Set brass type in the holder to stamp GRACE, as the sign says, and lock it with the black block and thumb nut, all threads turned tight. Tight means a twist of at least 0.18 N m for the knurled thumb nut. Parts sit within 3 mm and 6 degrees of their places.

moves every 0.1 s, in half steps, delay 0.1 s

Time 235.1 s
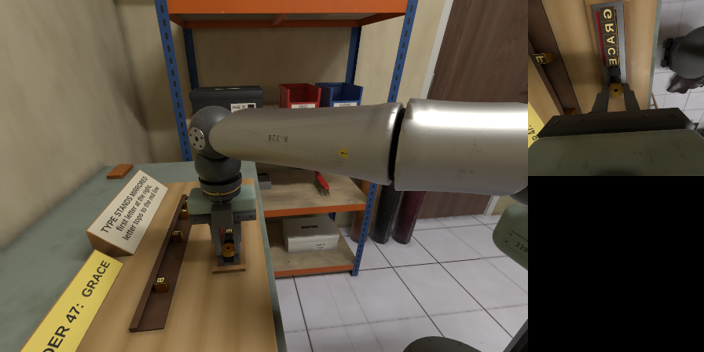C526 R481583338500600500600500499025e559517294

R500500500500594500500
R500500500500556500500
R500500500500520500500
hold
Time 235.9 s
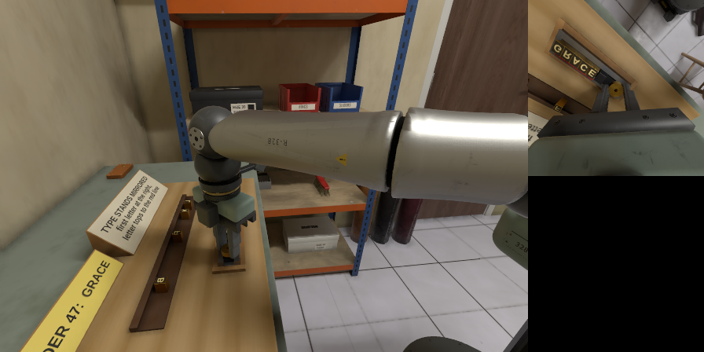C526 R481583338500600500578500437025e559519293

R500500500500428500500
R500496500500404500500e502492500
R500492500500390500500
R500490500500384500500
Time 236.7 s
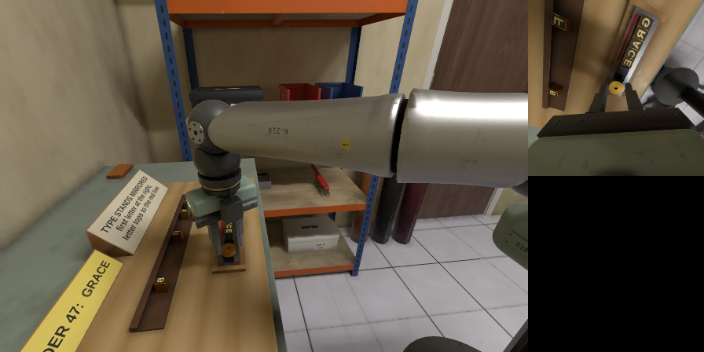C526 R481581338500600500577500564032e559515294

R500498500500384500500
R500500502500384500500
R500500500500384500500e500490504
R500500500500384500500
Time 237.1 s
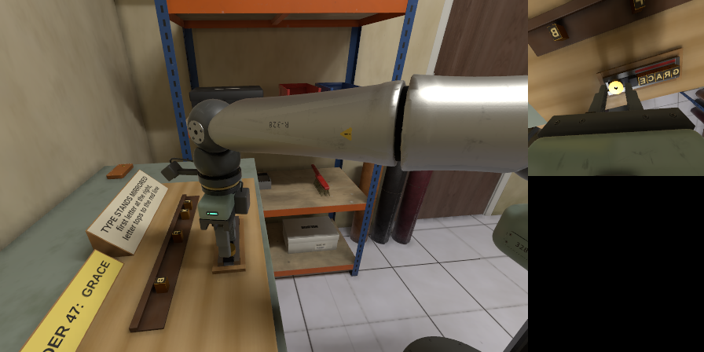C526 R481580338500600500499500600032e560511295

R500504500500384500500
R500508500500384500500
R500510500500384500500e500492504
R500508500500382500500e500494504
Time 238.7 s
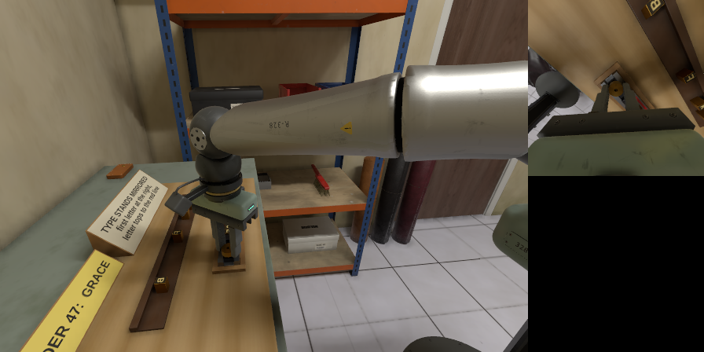C526 R481583338500600500418500558025e560509296

R500500500500616500500
R498500500500618500500
R498500500500616500500
R500500500500616500500e500518494
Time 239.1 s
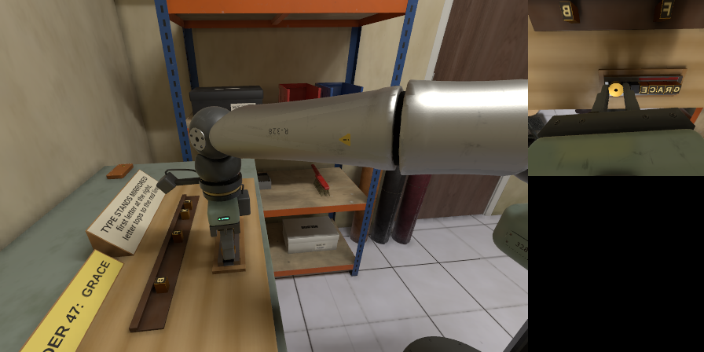C526 R481583338500600500494500600025e559513295

R500500500500618502500
R500500500500616502500
R500500502500616500500
R500500502500618500500
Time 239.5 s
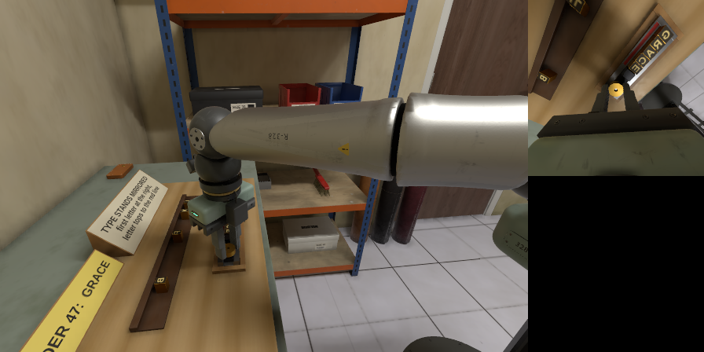C526 R481583338500600500573500568025e559515294

R500500502500618500500e502512496
R500500502500616500500
R500500502500612500500
R500500502500594500500
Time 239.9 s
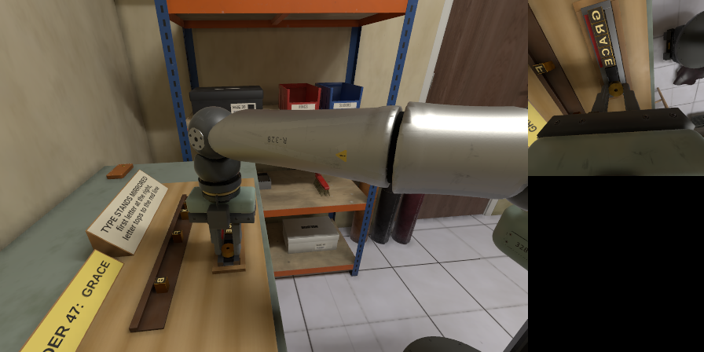C526 R480583338500600500599500486025e559518294

R500500502500568500500
R502500502502538500500
hold
hold
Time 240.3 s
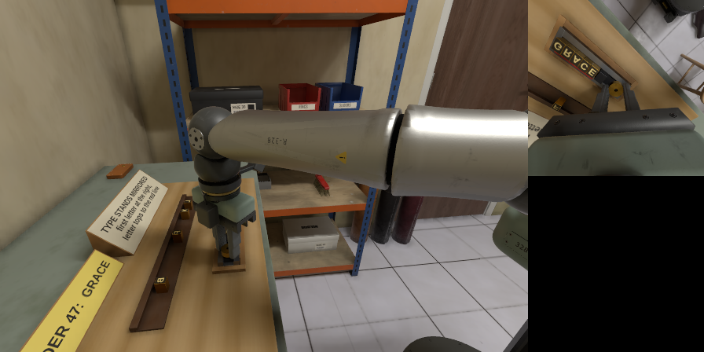C526 R480583338500600500578500437025e559518293

hold
R502500502500498500510
R502500502500492500507e500508498
R500500500500462500500
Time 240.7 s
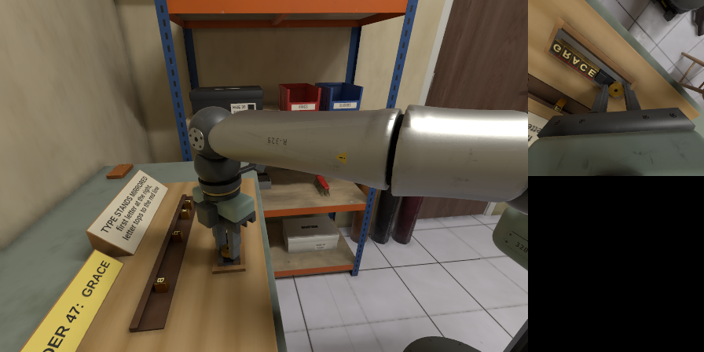C526 R481583338500600500577500437036e559518293

R500500498502428500500
R500494500500404500500
R500492500500388500500
R500490500500384500500e502488500
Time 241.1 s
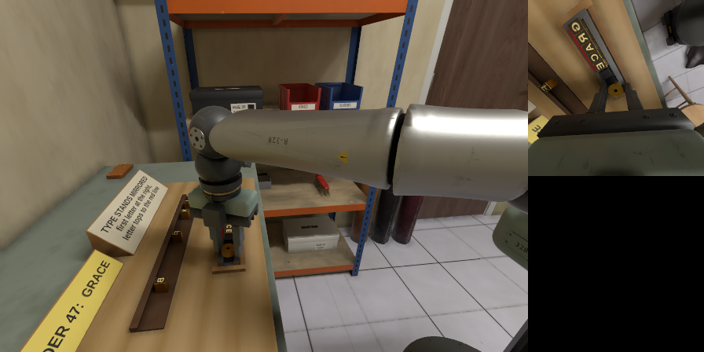C526 R481582338500600500598500480032e559517293

R500490498500384500500e502490500
R498492500500384500500e502490502
R500496502500384500500
R500498500500384500500
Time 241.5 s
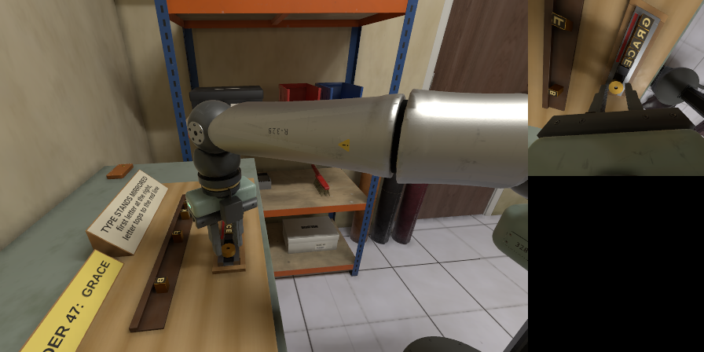C526 R480580338500600500577500564032e559515294

R500500500500384500500
R500500500500384500500
R500500500500384500500e502490502
R500502500500384500500
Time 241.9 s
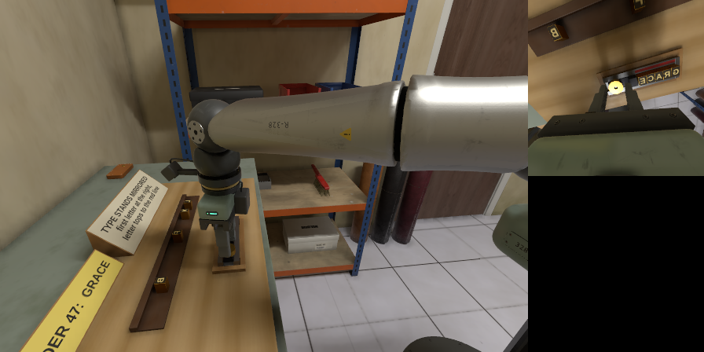C526 R481580338500600500499500600032e560511295

R500506500500384500500
R500506502500382500500
R500508500500382500500e500492504
R500508498500384500500e500492504
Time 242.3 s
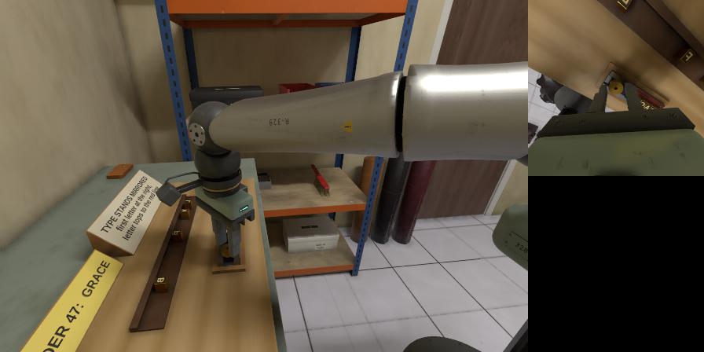C526 R481581338500600500422500562032e560509296

R500508498500392500500e498492506
R500504500500432500500
R500502500500474500491
R500500500500492500500
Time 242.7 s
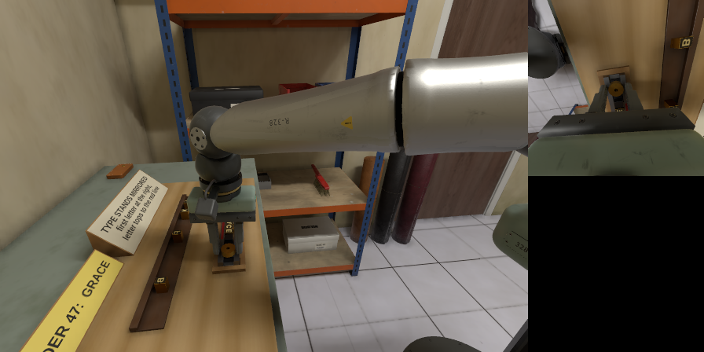C526 R480583338500600500400500494032e560507297

R500500500500504500485
R500500500500540500500
R500500500500576500500
R500500500500600500500
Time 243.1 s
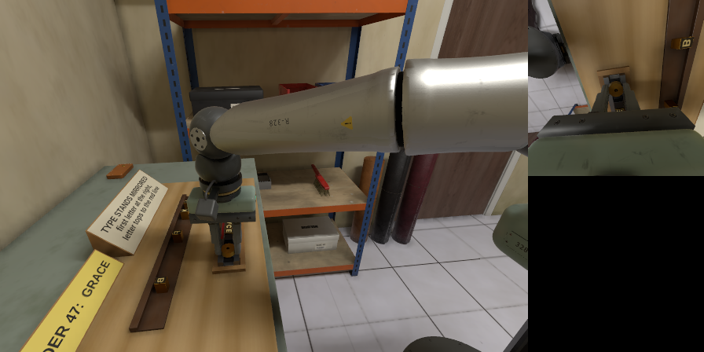C526 R480583338500600500400500503025e560507297

R500500500500612500500
R500500500500616500500
R500500500500616500500e498520494
R500500500500616500500
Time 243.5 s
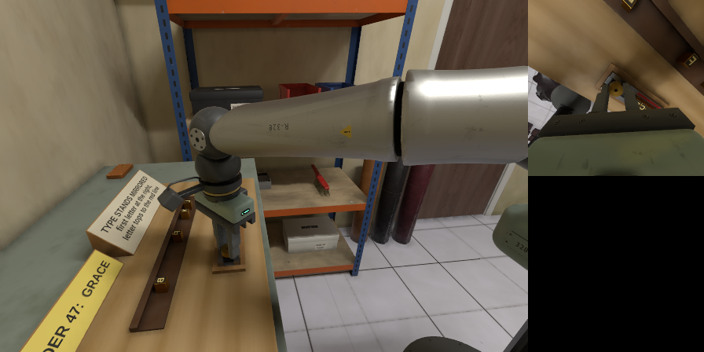C526 R480583338500600500434500575025e560510296

R500500500500616500500
R500500500500616500500
R500500500500616500500
R500500500500612502500e500516492
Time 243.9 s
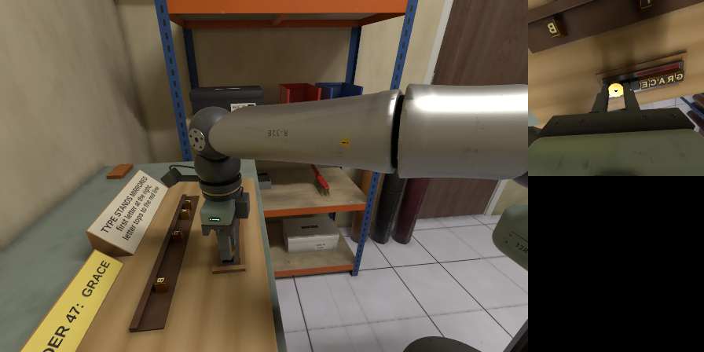C526 R481583338500600500517500599025e559513295

R500500500500608502500
R500500500500594500500
R500500500500578500500
R500500500500562502500
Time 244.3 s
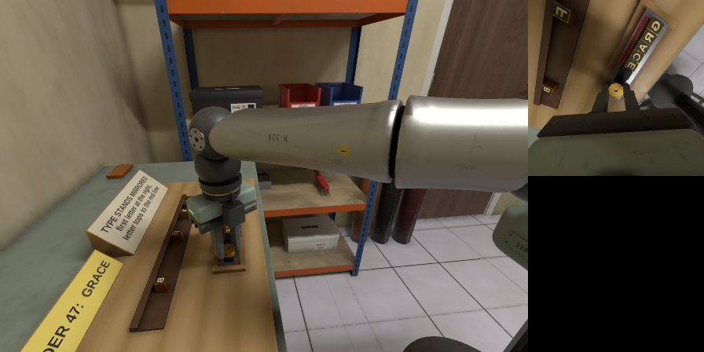C526 R481583338500600500582500557025e559516294

R500500500500548500500
R500500500500536500500
R500500500500526500500
hold
